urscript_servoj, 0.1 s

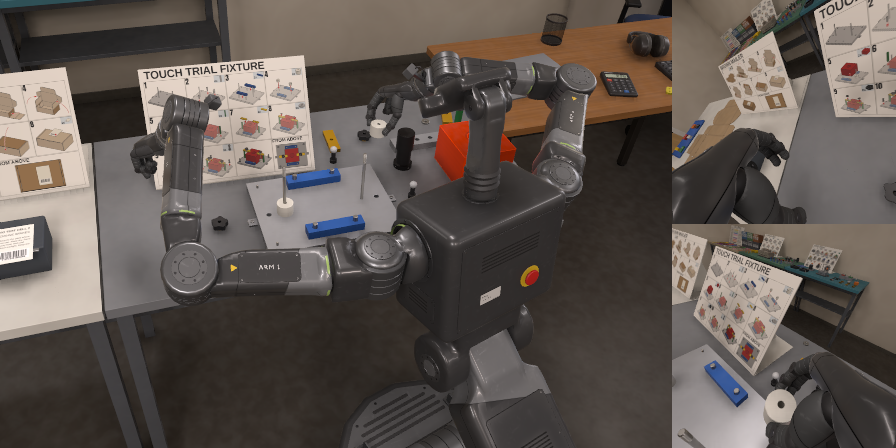R joints 116 53 -92 114 84 -56 70, 512 -105 170, -5 45 -89, 99 11 0, 34, tips 15 19 124, 24 68 125, 6 69 125, -10 44 56, -22 42 51. L joints 105 70 -66 97 66 -95 47, 523 450 213, 0 0 -100, -89 -45 0, 61, tips 15 -9 125, 24 -85 125, 6 -84 126, -10 -41 66, -22 -40 59. Torso joints 187. Base. Camera -594 756 1084, 62 -42 -67, -53 -85 4
servoj([2.0170, 0.9310, -1.5973, 1.9951, 1.4593, -0.9799, 1.2162]) # right
rq_move(164) # right
set_thumb([0.015, 0.019, 0.124]) # right
set_index([0.024, 0.068, 0.125]) # right
set_middle([0.006, 0.069, 0.125]) # right
set_ring([-0.010, 0.044, 0.056]) # right
set_little([-0.022, 0.042, 0.051]) # right
servoj([1.8337, 1.2236, -1.1529, 1.6924, 1.1552, -1.6663, 0.8121]) # left
rq_move(94) # left
set_thumb([0.015, -0.009, 0.125]) # left
set_index([0.024, -0.085, 0.125]) # left
set_middle([0.006, -0.084, 0.126]) # left
set_ring([-0.010, -0.041, 0.066]) # left
set_little([-0.022, -0.040, 0.059]) # left
set_torso([0.187])
set_base([0.000, 0.000, 0.0000])

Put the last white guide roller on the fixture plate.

servoj([2.0766, 0.8551, -1.5702, 2.0640, 1.4994, -1.0110, 1.2856]) # right
rq_move(202) # right
set_thumb([0.016, 0.035, 0.121]) # right
set_index([0.023, 0.061, 0.124]) # right
set_middle([0.006, 0.062, 0.122]) # right
set_ring([-0.010, 0.044, 0.055]) # right
set_little([-0.022, 0.041, 0.051]) # right
rq_move(95) # left
set_thumb([0.015, -0.008, 0.125]) # left
set_base([0.000, 0.000, 0.0005])
